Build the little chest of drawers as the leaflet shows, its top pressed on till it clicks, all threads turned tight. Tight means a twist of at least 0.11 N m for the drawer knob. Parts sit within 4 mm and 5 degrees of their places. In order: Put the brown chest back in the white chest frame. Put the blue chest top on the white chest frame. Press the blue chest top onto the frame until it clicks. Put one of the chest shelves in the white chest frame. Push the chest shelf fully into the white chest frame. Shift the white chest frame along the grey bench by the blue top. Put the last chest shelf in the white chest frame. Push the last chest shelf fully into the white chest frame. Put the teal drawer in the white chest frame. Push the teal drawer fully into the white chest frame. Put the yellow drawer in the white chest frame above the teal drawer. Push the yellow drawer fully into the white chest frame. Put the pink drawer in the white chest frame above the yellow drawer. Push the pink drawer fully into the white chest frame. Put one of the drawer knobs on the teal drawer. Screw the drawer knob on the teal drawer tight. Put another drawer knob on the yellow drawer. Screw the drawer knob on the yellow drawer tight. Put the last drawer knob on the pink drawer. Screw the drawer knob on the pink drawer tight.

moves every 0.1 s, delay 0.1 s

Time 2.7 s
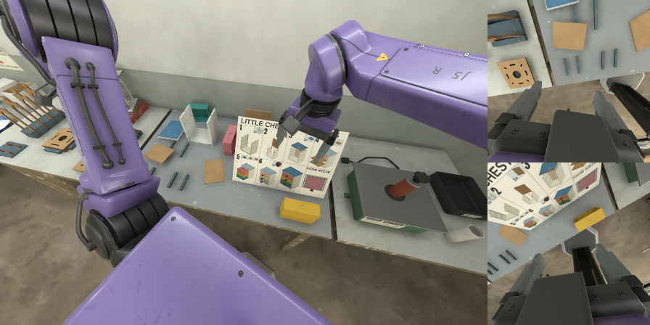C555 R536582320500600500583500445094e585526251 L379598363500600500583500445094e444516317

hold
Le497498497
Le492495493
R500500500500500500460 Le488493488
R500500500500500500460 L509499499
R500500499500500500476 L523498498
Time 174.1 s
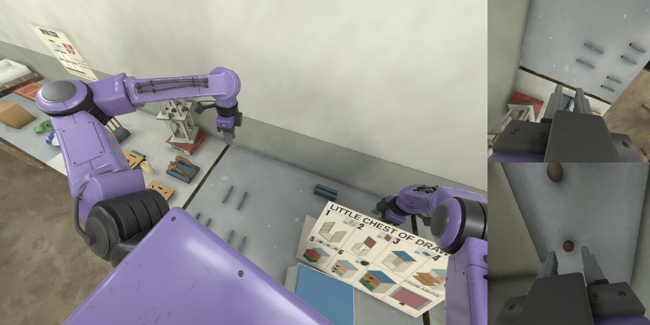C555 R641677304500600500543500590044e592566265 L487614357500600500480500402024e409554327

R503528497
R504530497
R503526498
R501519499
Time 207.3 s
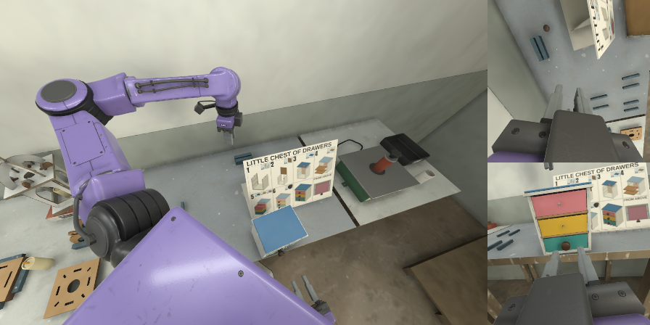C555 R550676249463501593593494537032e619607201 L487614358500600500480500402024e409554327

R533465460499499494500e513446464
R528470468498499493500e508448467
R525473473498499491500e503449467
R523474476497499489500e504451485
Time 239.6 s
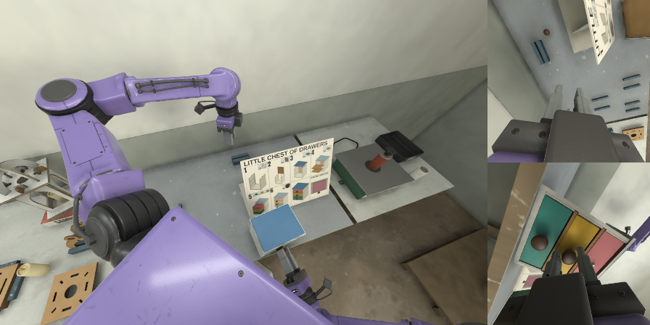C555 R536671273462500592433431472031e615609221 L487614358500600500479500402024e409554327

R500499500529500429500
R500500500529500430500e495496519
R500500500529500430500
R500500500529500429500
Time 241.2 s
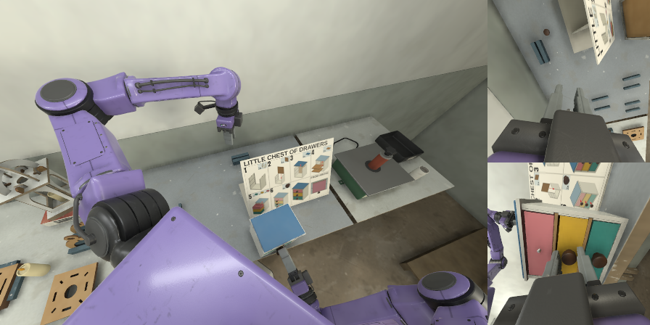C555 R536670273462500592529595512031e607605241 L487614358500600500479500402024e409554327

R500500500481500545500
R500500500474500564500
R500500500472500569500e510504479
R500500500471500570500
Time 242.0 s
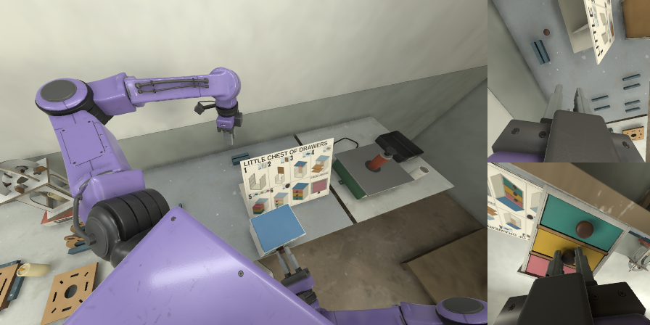C555 R536671273462500592419547466024e612608230 L487614358500600500479500402024e409554327

R500499500472500570500e505503483
R500500500472500570500
R500500500472501571500
R501500500471500571500e503503484
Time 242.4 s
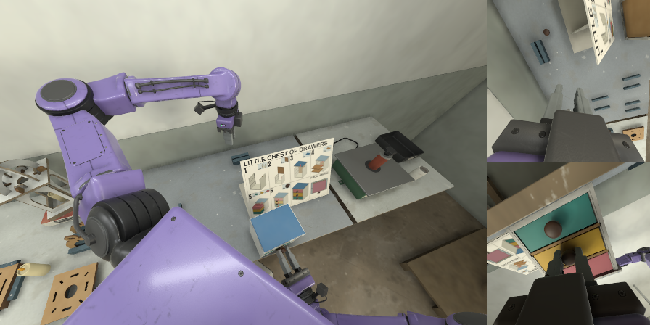C555 R536671273462500592414464464024e614609224 L487614358500600500480500402024e409554327

R501500500471500571500
R501500500471500571500
R500500500471501571500e502503487
R501500500471501570500
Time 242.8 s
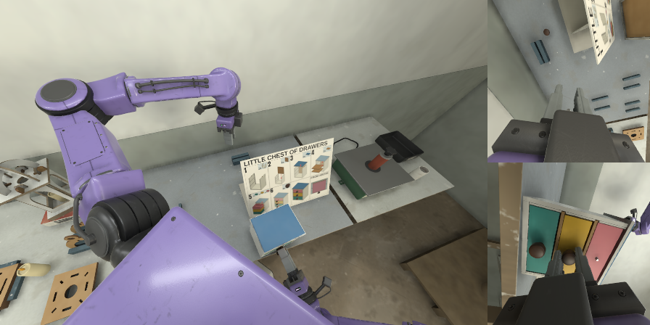C555 R536671273461500592471405488024e615610219 L487614358500600500480500402024e409554327

R501500500471501570500
R501500500471500571500
R501500500471500571500e501502490
R501500500471500571500
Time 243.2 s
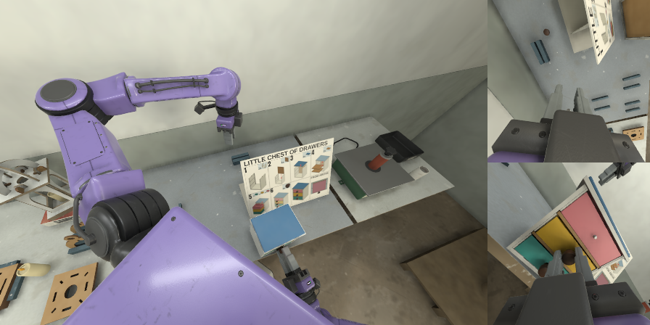C555 R536670273462500592548415520024e616611214 L487614358500600500480500402024e409554327

R500500500473500567500
R500500500480501548500
R500500500489501526500
R500500500496500509500
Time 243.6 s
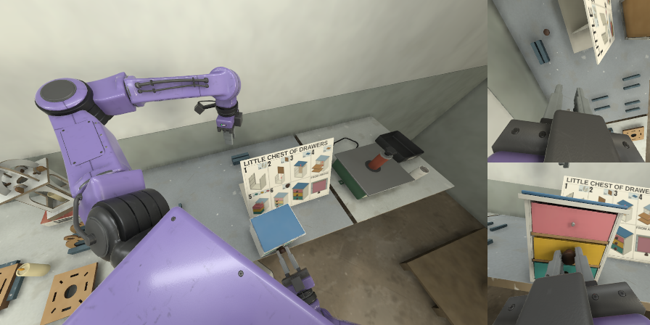C555 R536670274462500592589473537024e616611211 L487614358500600500480500402024e409554327

hold
hold
hold
R500500500509500478510e499499505
R500500500518500455507
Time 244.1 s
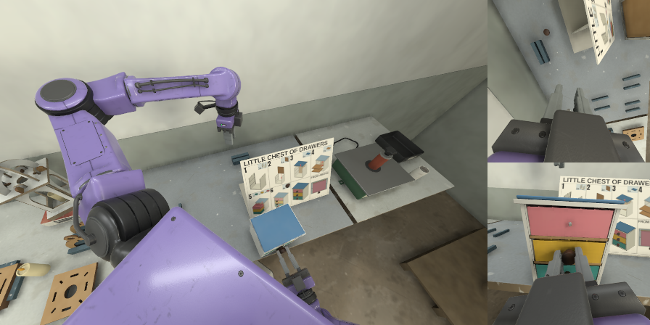C555 R536670274462500592590477537024e616611211 L487614358500600500480500402024e409554327

R500500500526500436500
R500500500528500431500e499498512
R500500500529500430500
R500500500529500430500
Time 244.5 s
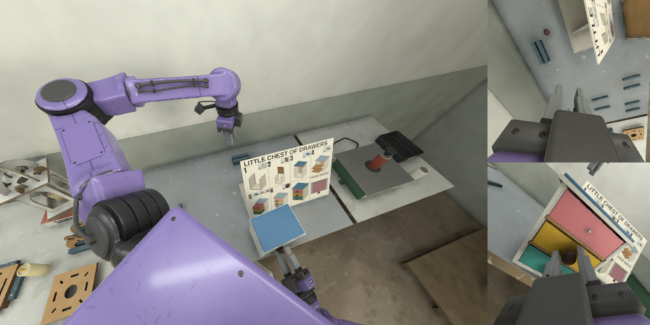C555 R536671274462500592552418522031e616611213 L487614358500600500479500402024e409554327

R500500500529500429500e499498513
R500500500529500429500
R500500500529500429500
R500500500529500429500e498497515
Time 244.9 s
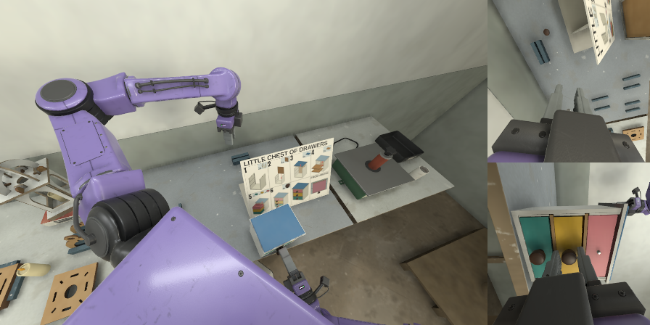C555 R536670274462500592475404490031e615610218 L487614358500600500480500402024e409554327

R500500500529500430500
R500500500529500430500
R500500500529500430500e496496517
R500500500529500429500
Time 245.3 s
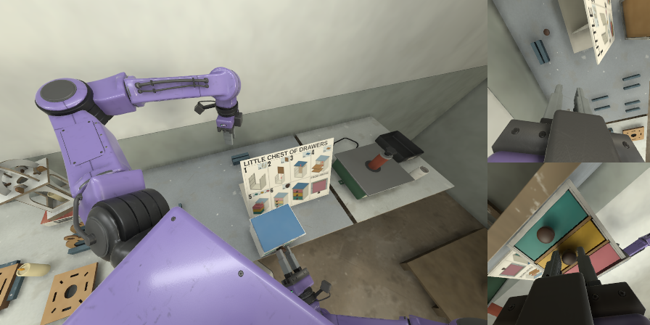C555 R536671273462500592416458465031e615609222 L487614358500600500480500402024e409554327

R500499500529500429500e495495521
R500500500529500429500
R500500500529500429500e493496521
R500500500529500429500
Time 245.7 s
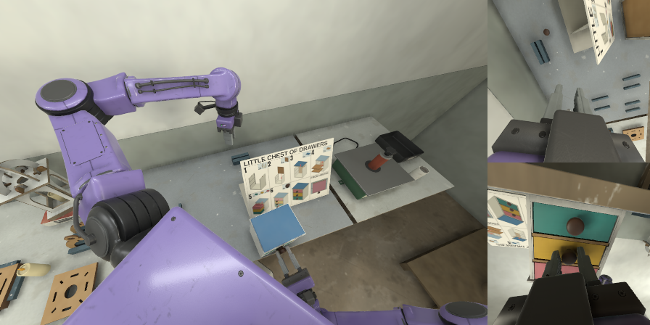C555 R536670273462500592417543465031e613608228 L487614358500600500479500402024e409554327

R500500501529500430500e491496522
R500500500528500430500
R500500500528500430500e489496523
R500499500527500433500
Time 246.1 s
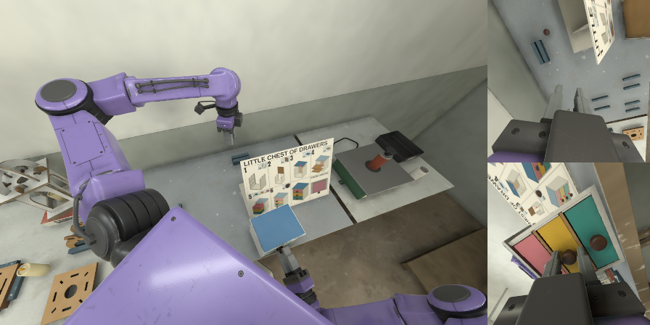C555 R536671274462500592477597490031e610607235 L487614358500600500480500402024e409554327

R500500500520500452500
R500500500511500473500
R500500500
hold
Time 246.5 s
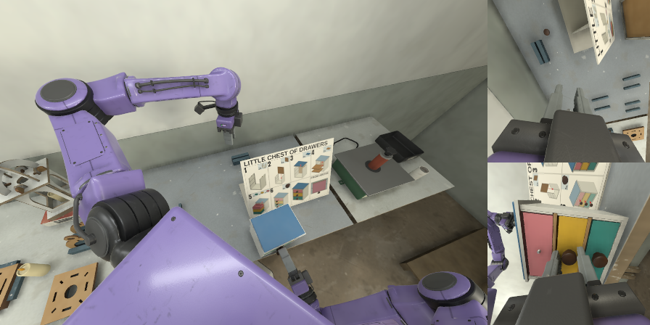C555 R536671274462500592528595512031e608605240 L487614358500600500480500402024e409554327

hold
hold
R500500500491500523485
R500500500482500545500e507503487
R500500500474501564500
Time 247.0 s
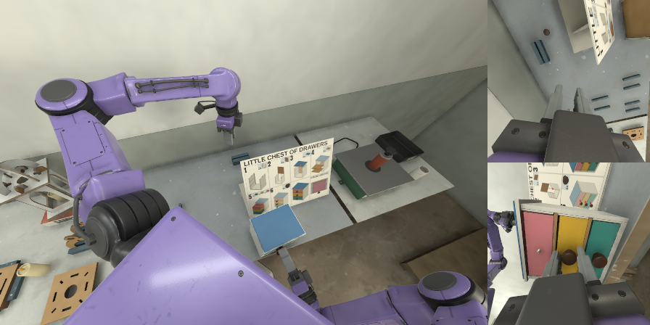C555 R536670274462500592525596510029e608605240 L487614358500600500480500402024e409554327

R500500500472500569500e509504480
R500500500471500571500
R500500500471500571500e508504480
R500500500471500571500
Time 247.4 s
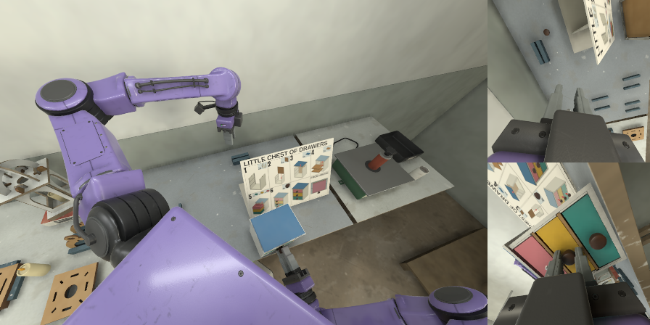C555 R536671274462500592453586481024e611607234 L487614358500600500480500402024e409554327

R500499500471500570500e506504481
R500499500472500570500
R500499500472500570500e505503483
R500500500471501571500
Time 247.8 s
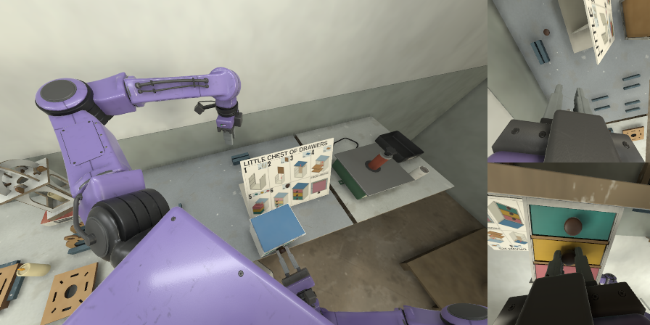C555 R536671274461500592409517462024e613608227 L487614358500600500480500402024e409554327

R501500500471501571500e503504484
R501500500471501571500
R501500500471500571500
R501500500471500570500e502503486
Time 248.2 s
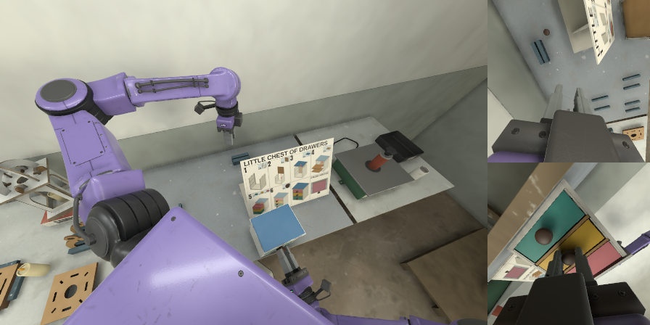C555 R536670274462500592430435471024e615609221 L487614358500600500480500402024e409554327

R501500500471500570500
R500500500471501570500
R500500500471501571500e500503488
R500500500471501571500
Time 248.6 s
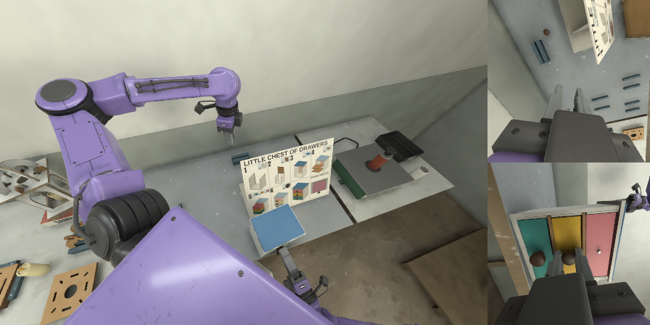C555 R536670274461500592500400500024e616610216 L487614358500600500480500402024e409554327

R501500500471500571500
R501501500471500571500e501502490
R500501500472500568500
R500500499480500550500
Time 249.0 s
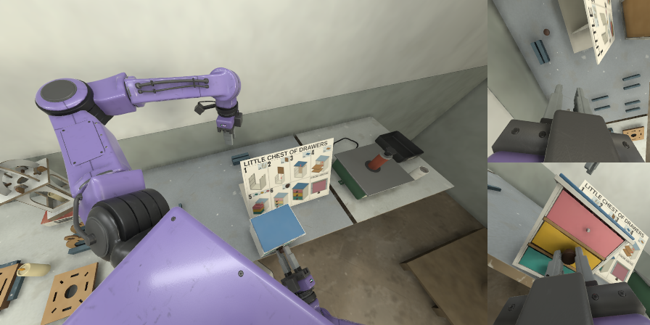C555 R536671274462500593570435529025e616611213 L487614358500600500479500402024e409554327

R500499499489500528500
hold
hold
hold
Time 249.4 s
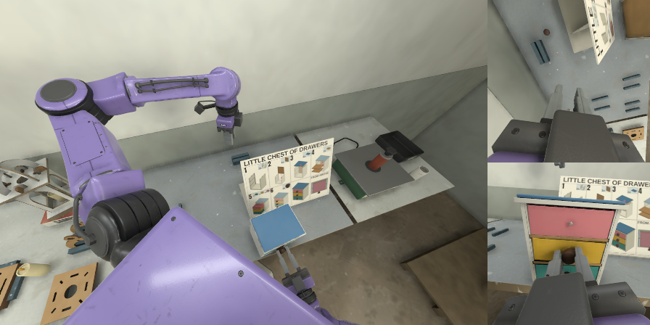C555 R536670274462500592590476537024e616611211 L487614358500600500480500402024e409554327

R500500500500500501520
hold
hold
hold
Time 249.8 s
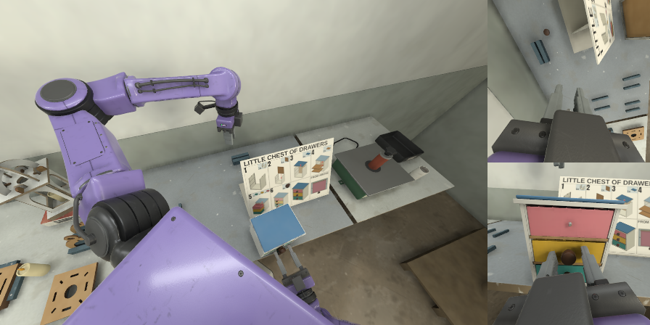C555 R536670274462500592590477537044e616611211 L487614358500600500480500402024e409554327

R501500498
R506500487
R512498476499500498500
R524491474498499491500
R533481483496499483500e525453478
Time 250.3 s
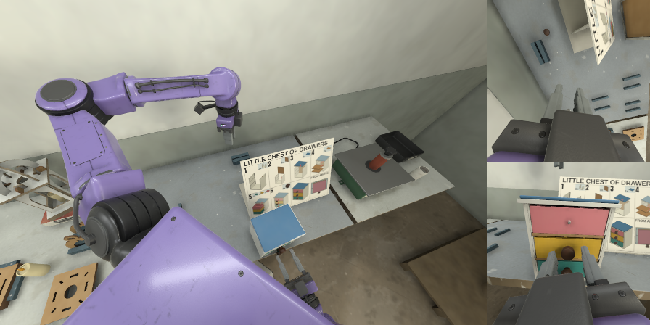C555 R538670269462501592590476537044e617610208 L487614358500600500479500402024e409554326

R543473506493497473500
R548468527491496466500
R551467542491493462500
R551467547490491461500e511427484
